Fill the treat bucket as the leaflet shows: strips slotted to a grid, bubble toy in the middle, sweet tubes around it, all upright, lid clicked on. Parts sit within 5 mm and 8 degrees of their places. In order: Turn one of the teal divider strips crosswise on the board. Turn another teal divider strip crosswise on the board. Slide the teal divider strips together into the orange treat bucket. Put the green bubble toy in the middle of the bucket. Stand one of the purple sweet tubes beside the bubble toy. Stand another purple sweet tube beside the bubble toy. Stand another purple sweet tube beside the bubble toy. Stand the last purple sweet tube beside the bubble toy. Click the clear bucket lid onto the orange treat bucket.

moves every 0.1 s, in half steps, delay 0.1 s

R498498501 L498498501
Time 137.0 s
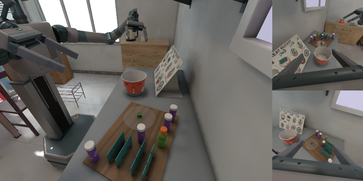C534 R440539357582557507511497401128e350550293 L501549491512552416405482476128e430562578

B500495504
B500483516
B500468532
B501454545
B502444553
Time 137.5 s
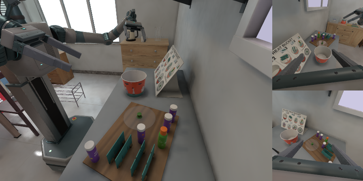C534 R443539358581557511515497401128e356550288 L499550494515552416406482472128e423562577

B502440556
B501444554
B501453546
B501466534
B501482518
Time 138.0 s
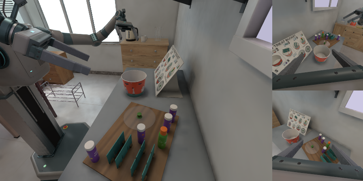C534 R458539353578557527534497406128e384550271 L485549497531552421413482454128e397562566

L497500507
hold
hold
hold
hold
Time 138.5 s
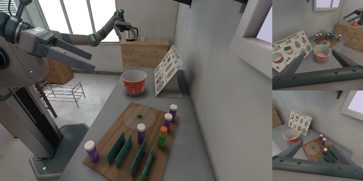C534 R459539354577557528536497407128e390550268 L484549499533552421414482452128e392562564

hold
hold
hold
R516518499495482507500
R537542492490466514494
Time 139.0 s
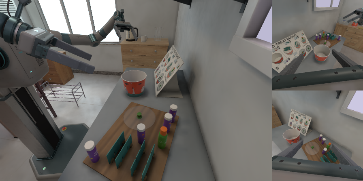C534 R459539354577557528536497407128e389550268 L484549499533552421414482452128e393562564

R555580480483448521500
R562610469482440523477
R556634458481440521500
R544646450485444519478
R531652444487452517500
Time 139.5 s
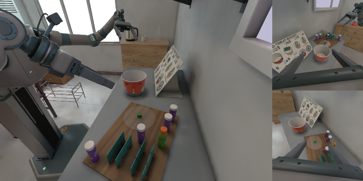C534 R469555350557570543564495423099e385555267 L484549499533552421414482452128e393562564

R522656439488460514482
R516658438488466512500
R510656437490470512486
R506652438491474510500
R502642441491478508477
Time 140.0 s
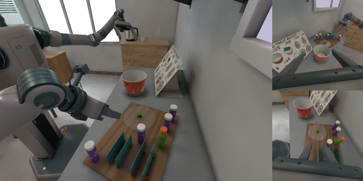C534 R474589337534579551585498447044e380562266 L484549498533552421414482452128e393562564

R500618451493484505500
R498590464495488505500
R496554478
hold
hold
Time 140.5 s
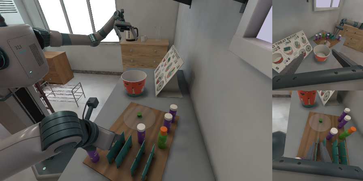C534 R475609329525582552590500456021e378568267 L484549498533552421414482452128e393562564

hold
R498498500
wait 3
R498496500
hold
hold
R496518501
R496540501
R496556501
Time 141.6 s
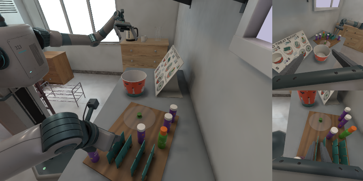C534 R475610329525582551590500456021e378568267 L484549498533552421414482452128e393562564

R498556500
R498540500
hold
hold
hold
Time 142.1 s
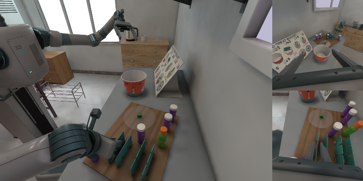C534 R475620329525582552590500456021e377571267 L484549498533552421414482452128e393562564

hold
R498498500500500500478
hold
hold
hold
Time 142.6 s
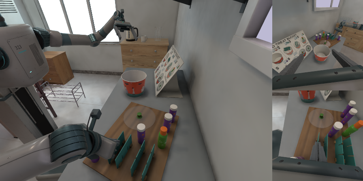C534 R475620329525582552590500456001e377571267 L484549498533552421414482452128e393562564

R498492500
R498470500
R498440500
R500406500500504498500
R506384499500512500500
R523378494500534500500
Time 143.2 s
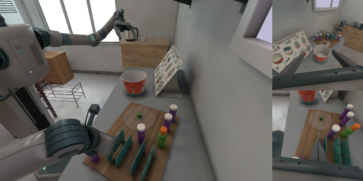C534 R475613328525582551589500455001e377569267 L484549498533552421414482452128e393562564

R541386489500558500500
R556406482500580500500
R563430479500592498500
R569456476500598498500
R571480476502600498500
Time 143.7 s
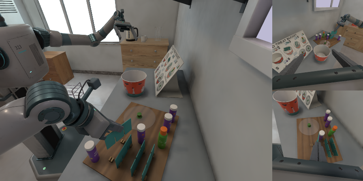C534 R483593326542582538566500425001e380562266 L484549498533552421414482452128e393562564

R573504473502602498500
R573522473502602498500
R570532472500602498500
R568538472498602498500
R558536474498592498500
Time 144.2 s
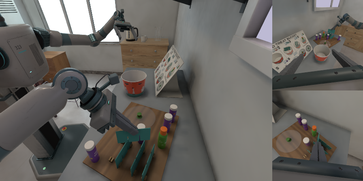C534 R497593321557582503504501400001e393568274 L484549498533552421414482452128e393562564

R547532480498578498500
R530520485498552498500
hold
hold
hold
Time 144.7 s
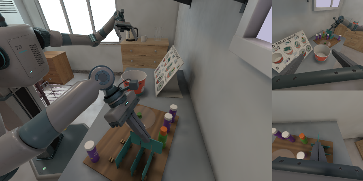C534 R506599317552582476458500409001e406574287 L484549499533552421414482452128e392562564

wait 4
R498500500
hold
hold
R498512498
R498524498
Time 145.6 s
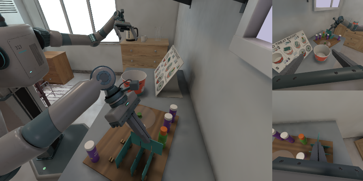C534 R507599317552582474456499410001e407574288 L484549499533552421414482452128e392562564

R498536498
R498540498
R498540500
R498540500
R498542500
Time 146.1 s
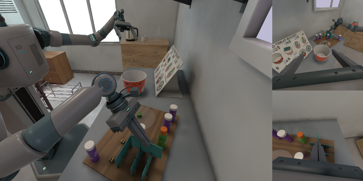C534 R507606316552582474456499410001e405577288 L484549499533552421414482452128e392562564

R498542500
R498542498
R498544500
R498542498
R498542500
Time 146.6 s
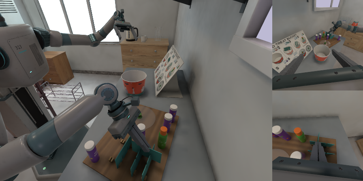C534 R507614316552582474456499410001e403581288 L484549499533552421414482452128e392562564

R498530500
hold
hold
hold
hold
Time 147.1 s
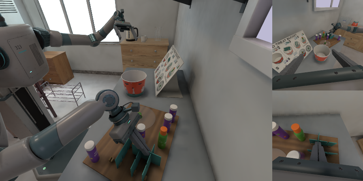C534 R507620316552582474456499410001e402583288 L484549499533552421414482452128e392562564

R498502500500500500513
hold
R498498498
hold
R496482499
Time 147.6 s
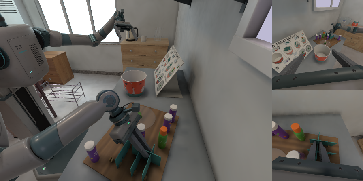C534 R507620316551582474456499410014e402583288 L484549499533552421414482452128e392562564

R496458501
R492438503500484500500
R481432507500458500500
R469442511500430500500
R458456513500412500500
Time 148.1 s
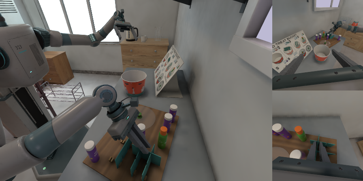C534 R506614317552582476459499409014e401579286 L484549499533552421414482452128e392562564

R452468516502402500500
R450474519502398502500
R449476521502396502503
R446474519502396500500
R442476518502396500503
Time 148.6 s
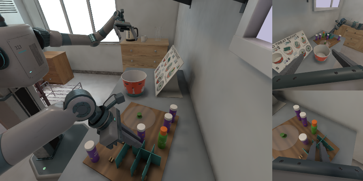C534 R497607320555583513525499403015e387569271 L484549498533552421414482452128e392562564

R440476516502396500500
R444476516502402500504
R449478513502414500500
R459482511502434500500
R475488506502460500500
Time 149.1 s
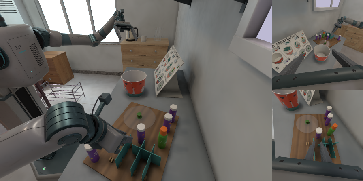C534 R487603323534582545580500440022e384564268 L484549498533552421414482452128e393562564

hold
hold
R496498501
hold
R498502500
R498526500
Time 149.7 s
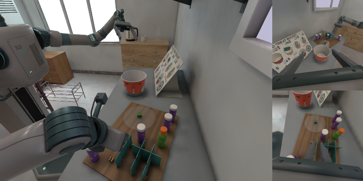C534 R483601324526582551589500455022e385564269 L484549498533552421414482452128e393562564

R498552500
R498574502
R498582500
R498576500
R498566500
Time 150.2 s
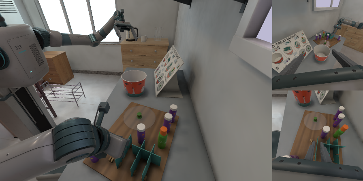C534 R484611324526582551589500455022e384568270 L484549498533552421414482452128e393562564

R498544500
hold
hold
hold
hold
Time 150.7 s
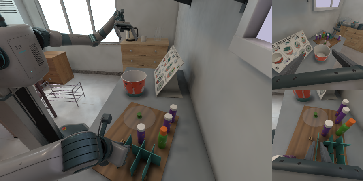C534 R484620324526582551589500455022e383571270 L484549498533552421414482452128e393562564

hold
hold
hold
R498496502
hold
hold
hold
R496498501500500500478
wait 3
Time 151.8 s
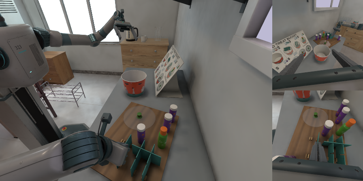C534 R484620324526582551589500455001e383571270 L484549498533552421414482452128e393562564

R498494500
R498472500
R500444500
R502412498500508500500
R505396495500520500500
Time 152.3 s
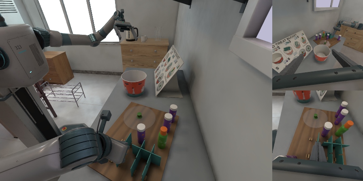C534 R484617324526582551589500455001e383570270 L484549498533552421414482452128e393562564

R514390489500542500500
R523398482500566500500
R530412477500582500500
R534430472502592500500
R535452470502596500500
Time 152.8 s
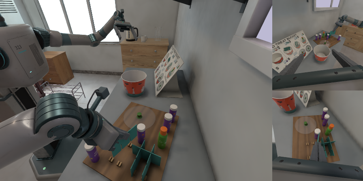C534 R488596321542583538568500426001e382562267 L484549498533552421414482452128e393562564

R537470465502598498500
R538492463500598498500
R540506461500598498500
R540522459500598498500
R537534457500596498500
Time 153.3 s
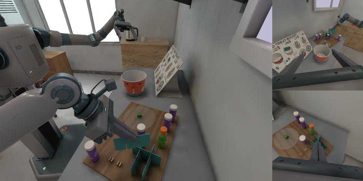C534 R495593314556582508514500401001e386562269 L484549498533552421414482452128e393562564

R532536460500588498500
R525532467500574500500
R515520479500550500500
R506510489
hold
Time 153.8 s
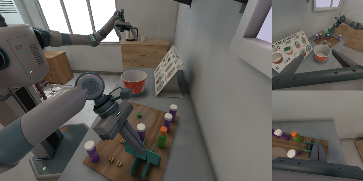C534 R502599307552582477458501409001e398569278 L484549499533552421414482452128e393562564

R498500498
hold
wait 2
R500510500
R500524500
R500536498
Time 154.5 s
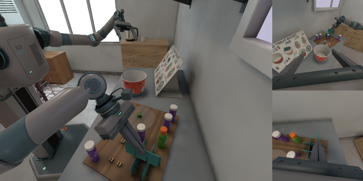C534 R502600307551582475456501410001e399569279 L484549499533552421414482452128e392562564

R500540498
R498540498
R498542500
R498540500
R498542500
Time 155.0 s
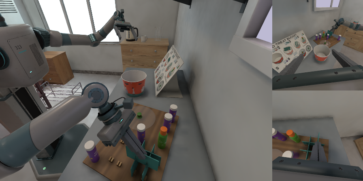C534 R502608306551582475456500410001e397572279 L484549499533552421414482452128e392562564

R498542500
R498544500
R498544500
R498542500
R498528498
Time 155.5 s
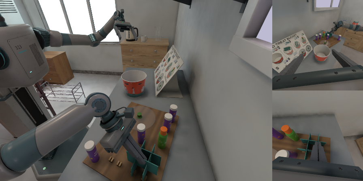C534 R502617307551582475456500410001e396576280 L484549499533552421414482452128e392562564

hold
hold
hold
hold
R498500500500500500513
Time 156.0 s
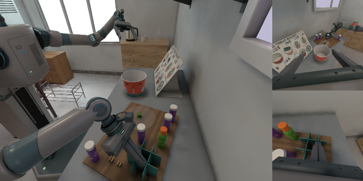C534 R502620307552582475456501410001e395577280 L484549499533552421414482452128e392562564

hold
hold
hold
R498484500
R498460500
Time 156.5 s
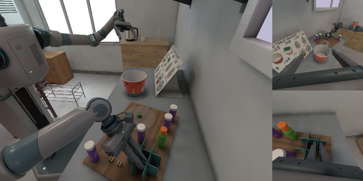C534 R502620306552582475456501410014e395577280 L484549498533552421414482452128e393562564

R498436502499490504500
R499424504496474511500
R502436510493454519500
R502460514491434528500
R503486516488422535507
